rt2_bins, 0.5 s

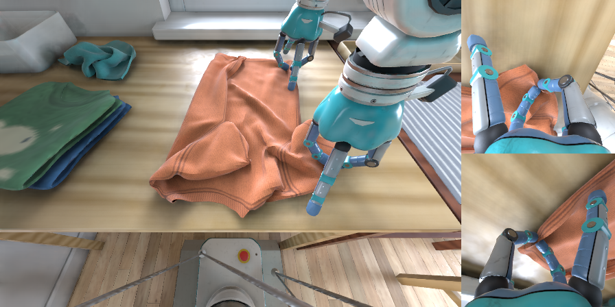R 568 -146 9, 0 6 -100, 12 99 6, 0, tips 0 -9 118, 89 0 115, 0 4 115, -86 0 117. L 284 -158 12, -9 -14 -99, -54 -83 16, 0, tips 0 8 118, 91 0 113, 0 -4 116, -91 0 113. Base. Head 0 56. Camera 148 0 239, 56 0 -83, 0 -100 0

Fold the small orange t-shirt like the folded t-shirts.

0 128 130 126 128 128 128 255 128 130 130 123 128 131 128 127 130 130 128 129 129 129 125 128 128 128 255 128 123 125 123 128 131 128 133 124 132 128 131 128 128 128 128 128
